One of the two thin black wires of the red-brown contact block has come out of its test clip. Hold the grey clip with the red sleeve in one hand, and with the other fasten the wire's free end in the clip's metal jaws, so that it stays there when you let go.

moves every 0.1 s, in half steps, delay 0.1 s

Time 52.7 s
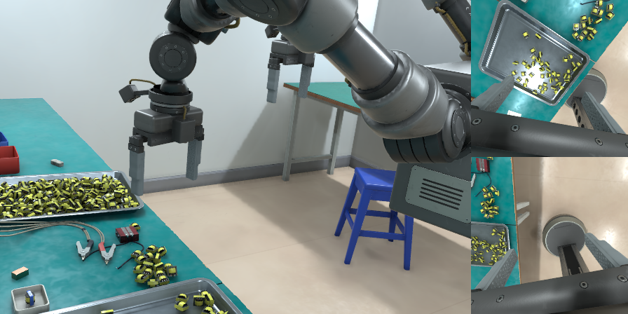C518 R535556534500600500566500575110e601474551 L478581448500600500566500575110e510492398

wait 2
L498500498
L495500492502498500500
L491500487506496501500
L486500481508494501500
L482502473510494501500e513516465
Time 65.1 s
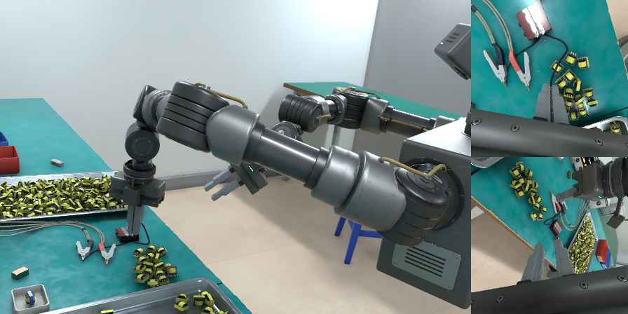C518 R494616526422562489437423511018e582568585 L455635507494600501598506483001e487551454

R463524493401564512500 L524496520500474502500e505490514
R463524493399560512500 L522496520500476502500e505492514
R463524491395556511500 L522496518500476502500
R463522493393550511500 L518498519500480502500
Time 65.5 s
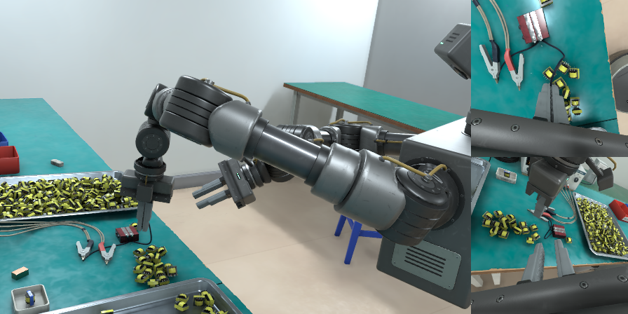C518 R487621524413547488463451578018e584592586 L460634511493600500600507500001e488550457

R463522493393544511500 L515498515500482502500
R463522493391542511500e529614459 L513498511500486502500e505492510
R465522491389536511500e528606446 L511498507500490502500e507488507
R465520489387532511500e526602432 L506498503500494500500e504488506
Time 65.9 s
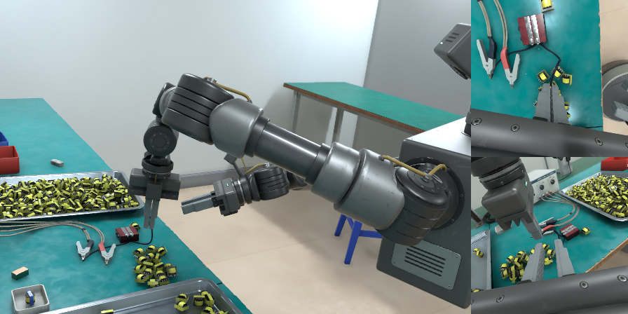C518 R478626523406530487495527596018e590621578 L463634514491600499599509512001e489548459

R465520491387528511500e527594417 Le502494504
R463520491385522512500e524582408
R463520491385518512500e522570402
R471516492403512510500e515550414
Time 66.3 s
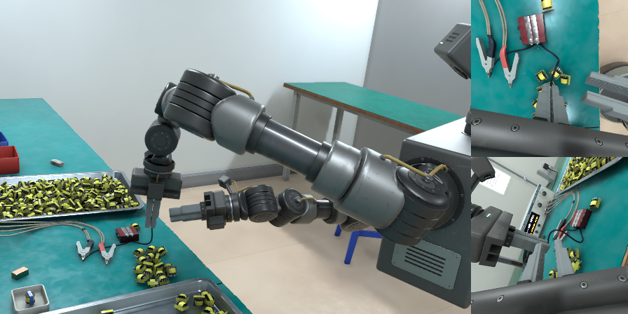C518 R472630522402515486504581558018e594634566 L463634514492600499599508513001e490547460

R483508493441506509500e508526447
hold
hold
hold
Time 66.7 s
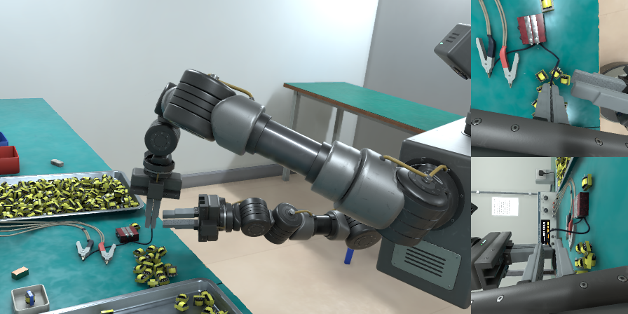C518 R469632521401506487502597526018e596641555 L463634514492600499599508513001e490547460

hold
hold
hold
R502498500
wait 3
Re495492510
R500498498e488480529
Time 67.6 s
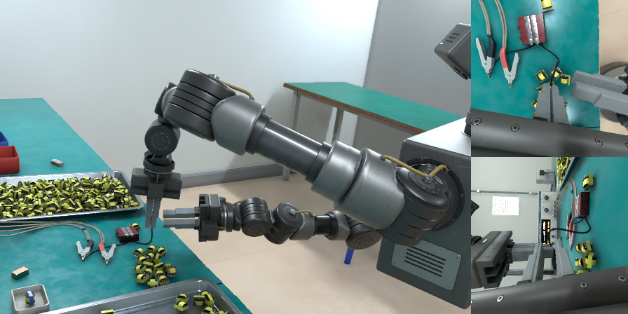C518 R469632521401505486502596526018e596641555 L463634514492600499599508513001e490547460

Re484466544
Re480458548
Re478454548
Re478452544
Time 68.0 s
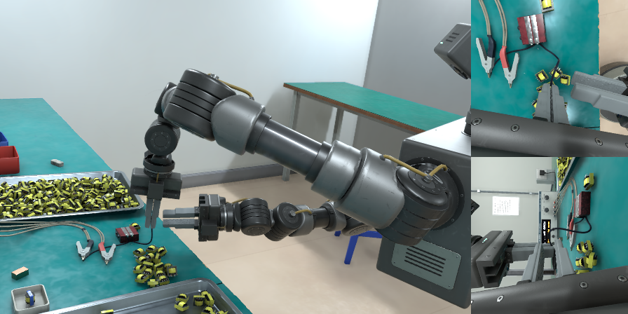C518 R469632521401505487502596527018e593635562 L463634514492600499599508513001e490547460

Re477448538
R500500502e479448532
Re486464519
hold
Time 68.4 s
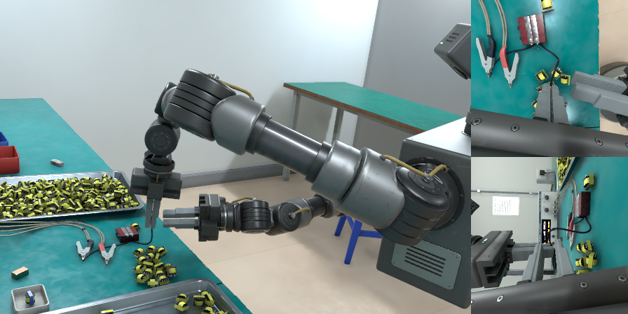C518 R469632521401505487502596526018e589626569 L463634514492600499599508513001e490547460

hold
hold
R496500498498500500493
R492500499498500502500
R486500497496500504500
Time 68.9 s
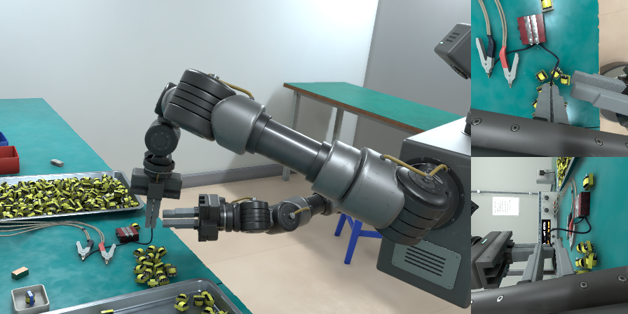C518 R469632521401505486502597526018e588624570 L463634514492600499599508513001e490547460

R482500496495500506500
R478500496
R478500496496500504500
R480500496
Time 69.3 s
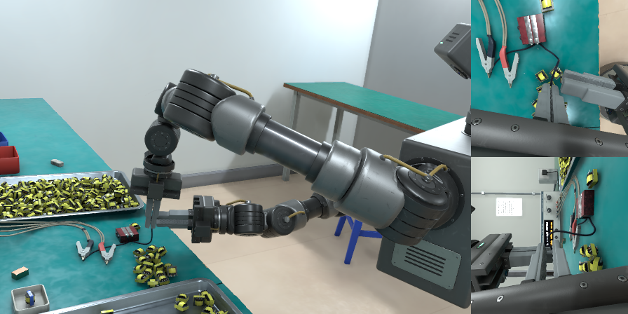C518 R465632520401502486499597523011e587624566 L463634514492600499599508513001e490547460

R484502495498500502500
R490500497
R494500499
R496498498
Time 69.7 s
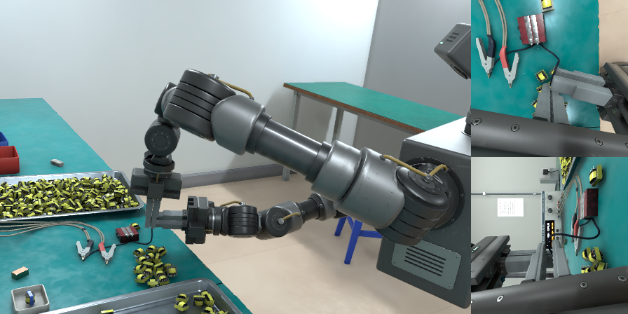C518 R462632520401500486497597522011e585624561 L463634514492600499599508513001e490547460

hold
hold
R500500500500500500489
hold
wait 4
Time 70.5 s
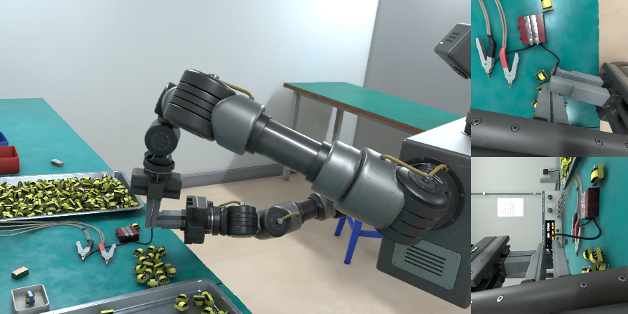C518 R462632519401500486497597522011e585623561 L463634514492600499599508513001e490547460

hold
R502498500
hold
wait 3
L500500502500500502515
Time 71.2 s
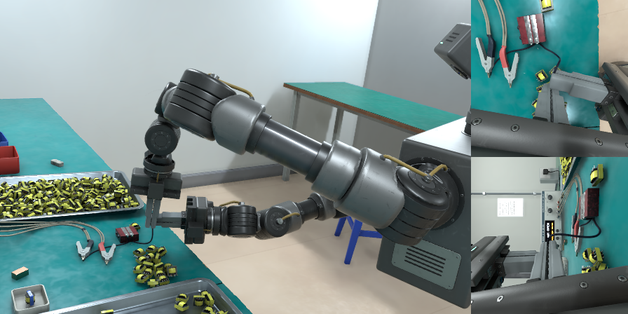C518 R462632519401500486497597523002e585623561 L463634514492600498599508513001e490547460

hold
hold
hold
L500498498502500500509
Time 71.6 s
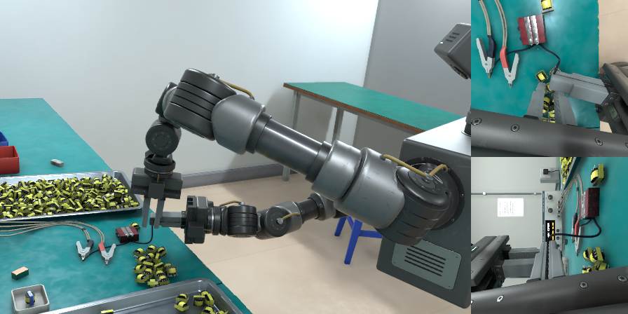C518 R462632519401500486497597522002e585623561 L463634514491600498599509513016e490547460

L500494498
L500486498
L498478496
L488474495504498500519
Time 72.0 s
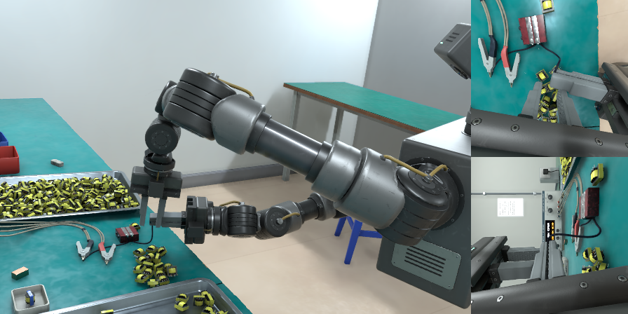C518 R462632519401500486497597522002e585623561 L463632514491600499599509513025e490547459

L471476494508494497500
L452486496516492497500
L432496498522488496500
L424510500524488496500
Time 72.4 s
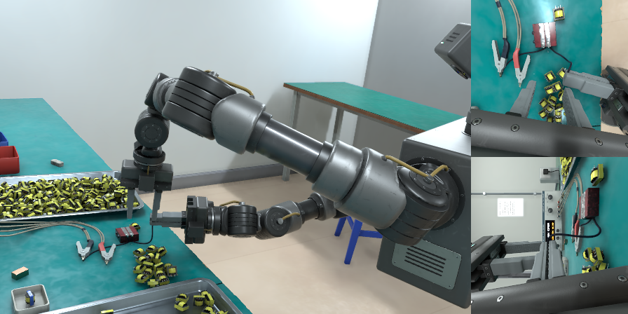C518 R462632519401500486497597522002e585624561 L455629513493599508598505519044e489547455

L426522500522488496500
L438538503518492497500
L452554502512494499500
L468560503
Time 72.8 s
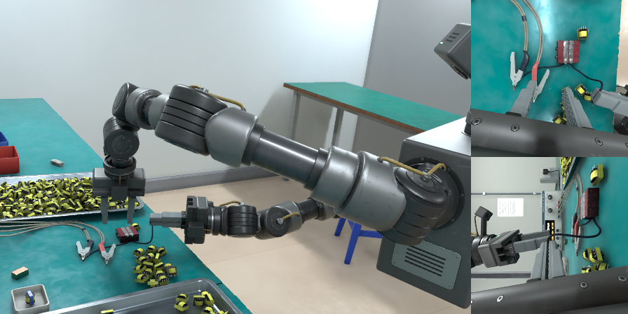C518 R462632519401500486497597522002e585623561 L443634513495598519597500525044e487553454

L478560502
L486548503
L492534503
L496518500
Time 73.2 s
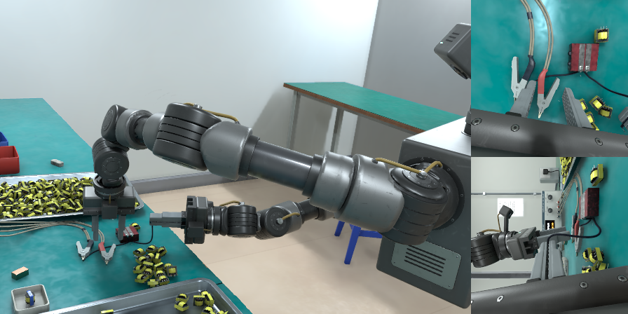C518 R462632519401500486497597522002e585623561 L439644514495598520597500526044e486561456

L498508500
hold
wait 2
L502504500500498500500
L502510500
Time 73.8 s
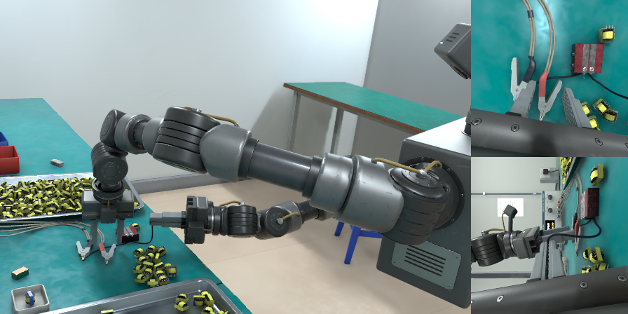C518 R462632519401500486497597522002e585623561 L438646514494598520597500526044e485563457

L502520498500498500500
L502524498500498500500e500506500
L502522498
L502514500
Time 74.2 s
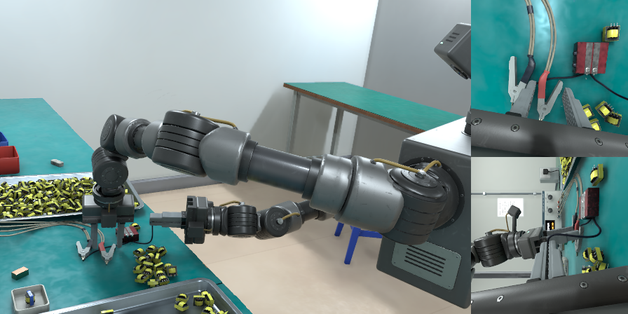C518 R462632519401500486497597522002e585624561 L439649513494598520596500527044e485564457

hold
L500502500
hold
hold
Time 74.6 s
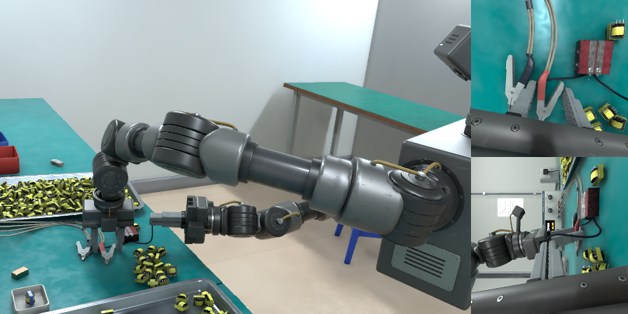C518 R462632519401500486497597522002e585624561 L439651513494598520596500527044e485565457

hold
R500500500 L500500500500500500484
hold
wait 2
L502500500
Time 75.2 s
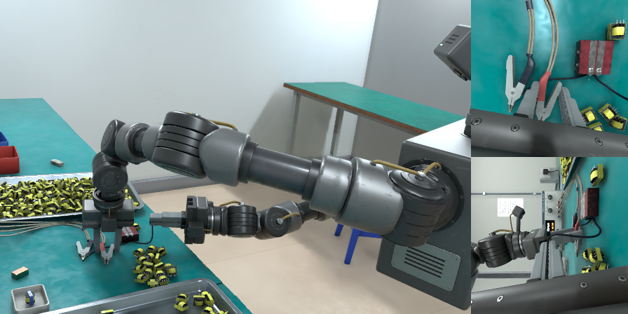C518 R462632519401500486497597522002e585624561 L439651513494598520596500527033e485565457

hold
hold
hold
hold
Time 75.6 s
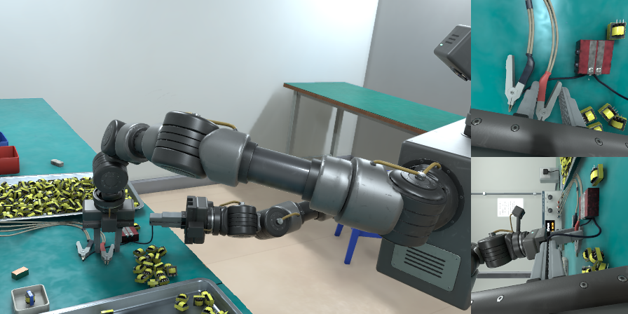C518 R462632519401500486497597522002e585624561 L439651513494598520596500527033e485565457

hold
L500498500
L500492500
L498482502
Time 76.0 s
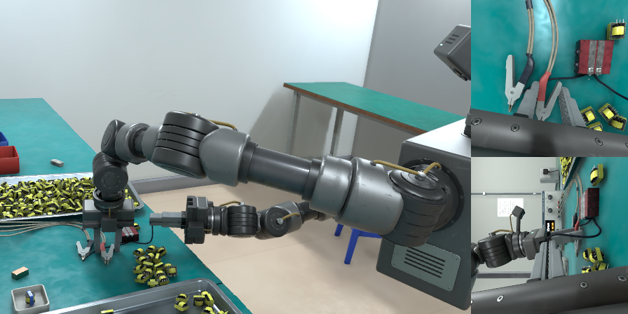C518 R462632519401500486497597522002e585624561 L439651513494598520596500527033e485564457

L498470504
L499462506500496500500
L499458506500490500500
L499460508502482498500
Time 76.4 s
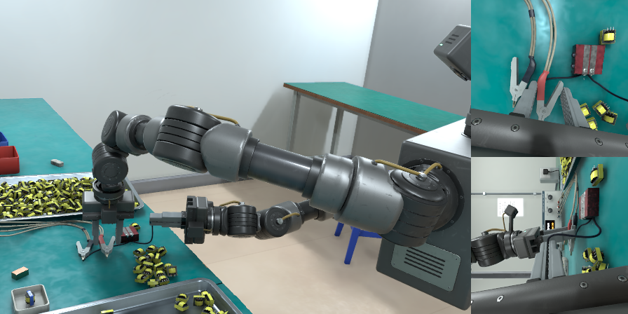C518 R462632519401500486497597522002e585624561 L438646514494598520596500529039e486562457

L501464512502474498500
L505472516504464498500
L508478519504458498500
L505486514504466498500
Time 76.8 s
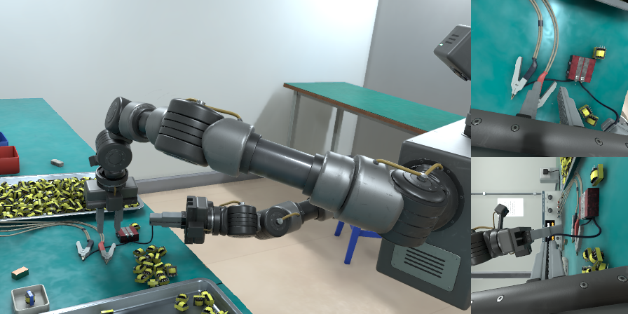C518 R462632519401500486497597522002e585624561 L439639517491598520589498547028e486559458

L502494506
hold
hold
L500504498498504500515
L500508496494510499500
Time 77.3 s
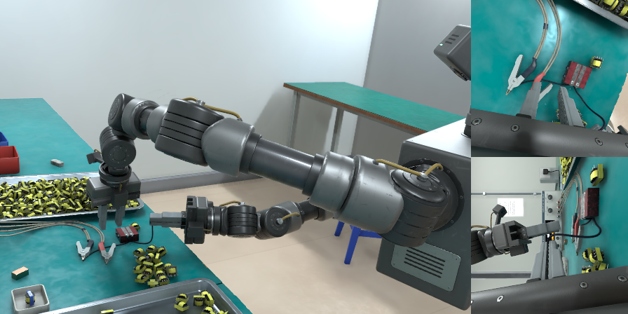C518 R462632519401500486497597522002e585624561 L439638518490597520583497556028e486559458

L499516492490520497500
L499524490486528495500
L499532486482532496500
L499532486482532496500
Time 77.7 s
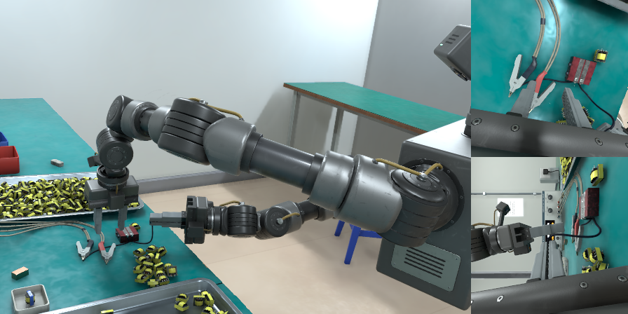C518 R462632519401500486497597522002e585624561 L439641516494599516589498546043e487560463

L497532488486526497500
L497532492490518497500
L500530496494510499500
L500528498
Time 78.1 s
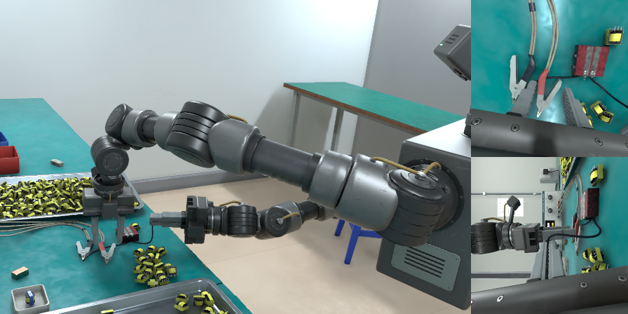C518 R462632519401500486497597522002e585624561 L438647514498600506595500530043e490565473

L500520500
L500512500
hold
L502502500
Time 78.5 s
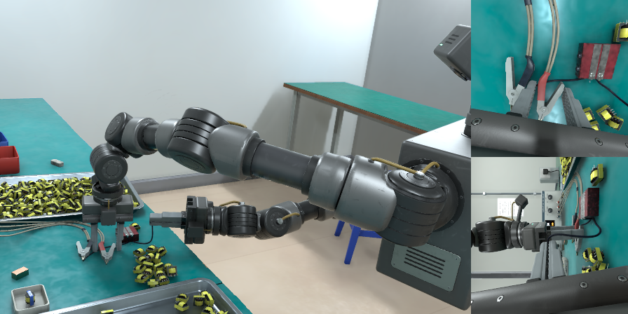C518 R462632519401500486497597522002e585624561 L438652514499600505596500528043e490568475

hold
L500502500500500500485
hold
hold
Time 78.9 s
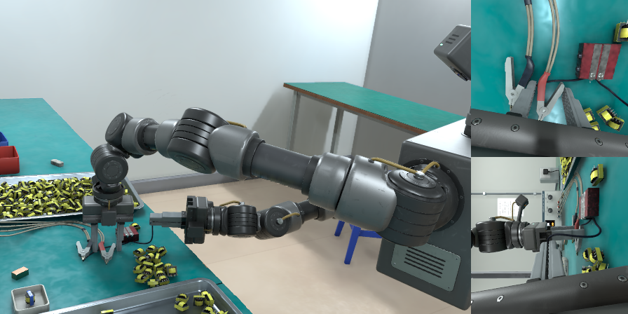C518 R462632519401500486497597522002e585624561 L438652514498600505596500528043e490568475

hold
hold
hold
L502502500500500498495
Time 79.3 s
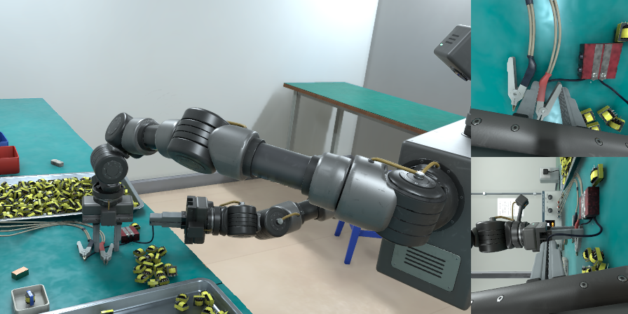C518 R462632519401500486497597522002e585624561 L438652514498600505596501528033e490568475

hold
hold
hold
L502496502
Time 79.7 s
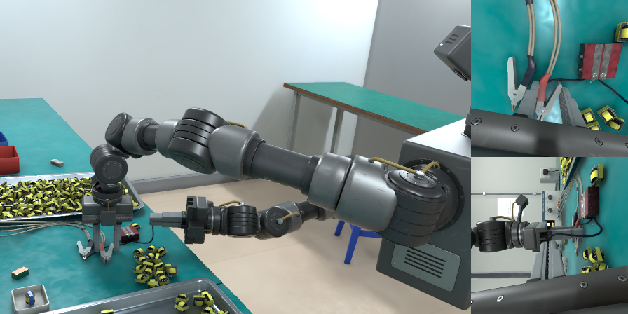C518 R462632519401500486497597522002e585624561 L438652514498600505596500528033e490568475

L502490502
L500480502
L498470500
L498462502500496500500
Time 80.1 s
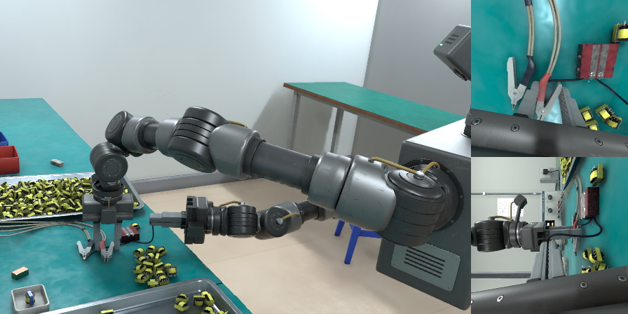C518 R462632519401500486497597522002e585624561 L438650514499600505596500528033e490567475

L500458506502492500500
L503462510502484500500
L505466512504474500500
L505470516504464500500
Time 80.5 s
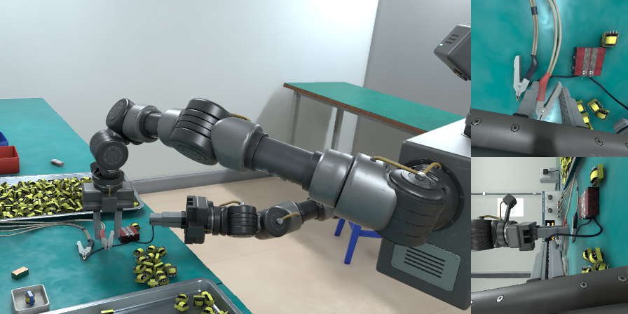C518 R462632519401500486497597522002e585624561 L438643515499600506594499533033e491563476

L507474517506456500500
L507478517506454500500
L507480517506452498500
L507480517506452498500
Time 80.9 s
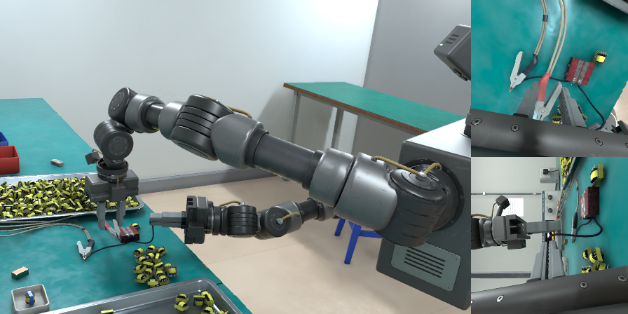C518 R462632519401500486497597522002e585624561 L440638518497600509582498557033e491561475

L510480519506452498500e499484488
L508478519506452500500e499476482
L509478517506454500500
L511480515506458500500
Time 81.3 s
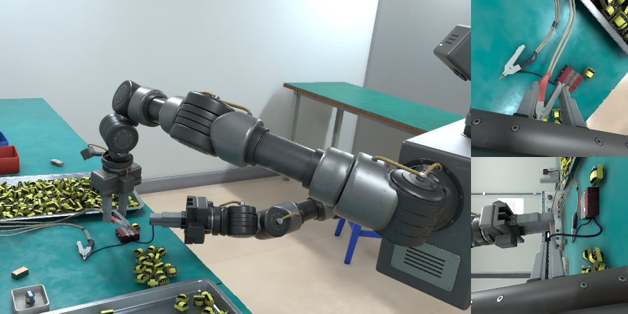C518 R462632519401500486497597522002e585624561 L441634522495599511559494580033e491559474

L513486511506464500500e494488480
L512492505504476500500e496484478
L514496501502486500500e496488478
L512498499502494500500e495498484
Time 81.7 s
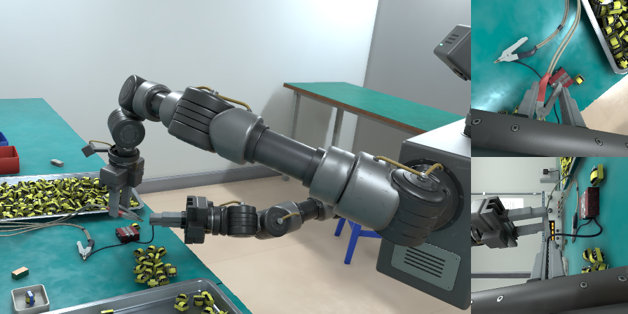C518 R462632519401500486497597522002e585624561 L443631524492599513538491592033e490556470

L510500497e495500486
hold
hold
hold
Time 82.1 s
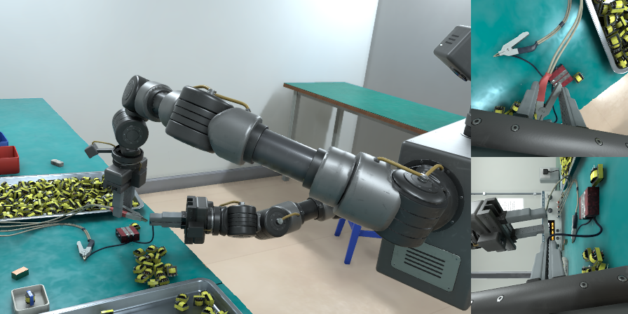C518 R462632519401500486497597522002e585624561 L445631524492599513536490593033e490555467

R498500500
R496500500
R494498500 L500500500500498500500
R492498503
R492498505
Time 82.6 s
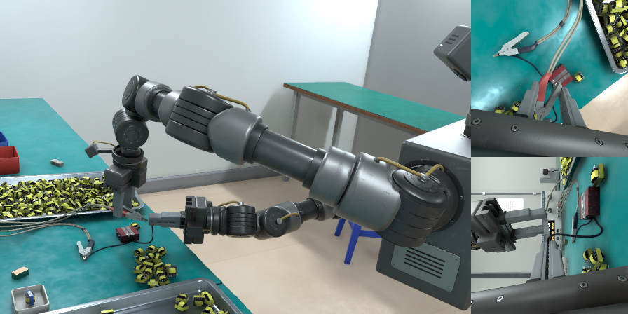C518 R461632519401500486497597522002e584624561 L445631524492599514535490593033e490555467

R492500505
R492500503
R492500503
R494498502
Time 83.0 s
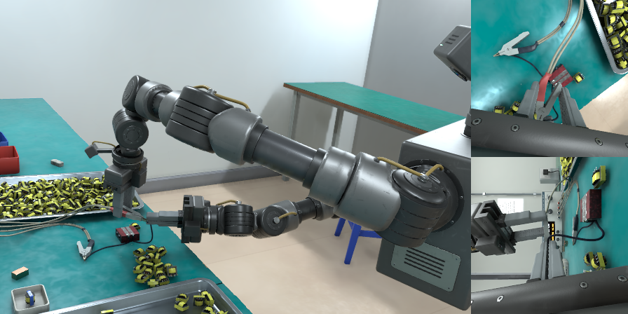C518 R459632520401500486497597522002e583623559 L445631524492599513535490593033e490556467

hold
hold
hold
L500500500500500500510
hold
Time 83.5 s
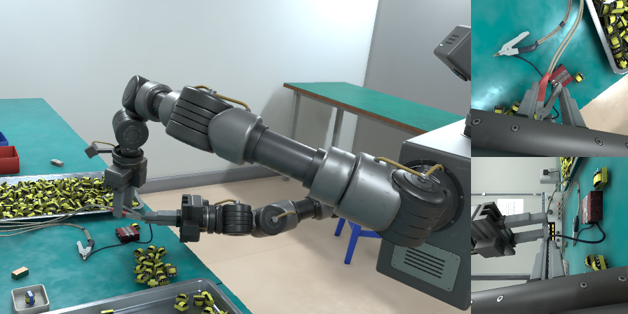C518 R459632521401500486497597522002e583623559 L445631524492599513535490593033e490556467

R498500500
hold
R498500500
R498498500 L502500500500500500492
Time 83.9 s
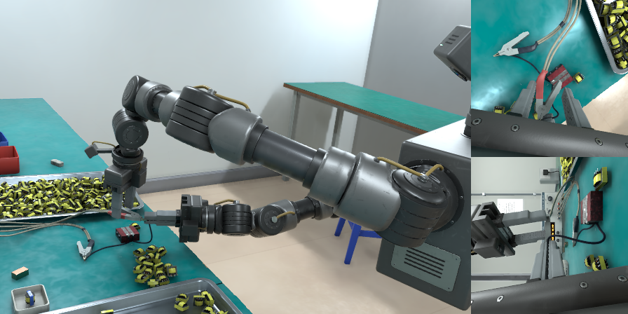C518 R458632521401500486497597522002e583623559 L445631524492599513535490593043e490556468

hold
hold
R500500500 L500498500
hold
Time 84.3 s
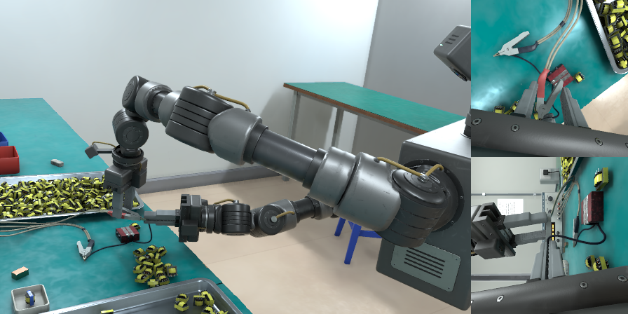C518 R458632521401500486497597522002e583622558 L445631524492599513535490593037e490556467

hold
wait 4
R500502500
L502498502
hold
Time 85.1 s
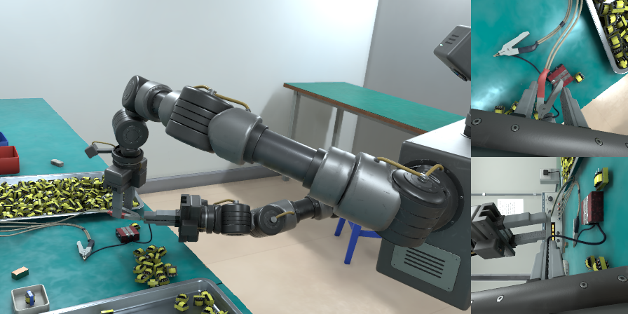C518 R458632521401500486497597522002e583622558 L445631524492599513535490593037e490556467

hold
hold
R498500500
R496500502
hold
